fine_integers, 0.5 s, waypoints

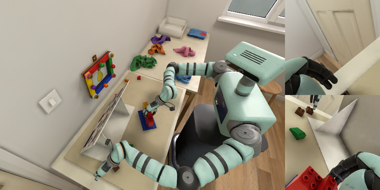R 511 50 124, 1 2 -100, 92 38 2, 28, tips 12 19 104, 18 60 106, 3 60 105. L 726 380 61, 31 -14 -94, -41 -91 0, 41, tips 13 -12 104, 18 -66 105, 3 -66 105. Base. Camera 539 528 868, 4 -65 -76, -99 -14 6
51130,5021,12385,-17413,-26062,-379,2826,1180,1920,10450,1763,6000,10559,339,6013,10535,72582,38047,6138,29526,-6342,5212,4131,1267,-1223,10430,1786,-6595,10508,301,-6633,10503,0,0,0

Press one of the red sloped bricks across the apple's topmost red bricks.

51151,4896,14311,-17408,-26062,-364,4182,1281,1121,10422,1770,6612,10505,333,6629,10480,72619,38067,6173,29526,-6340,5211,4140,1246,-1204,10428,1782,-6600,10505,305,-6638,10499,-2,0,1
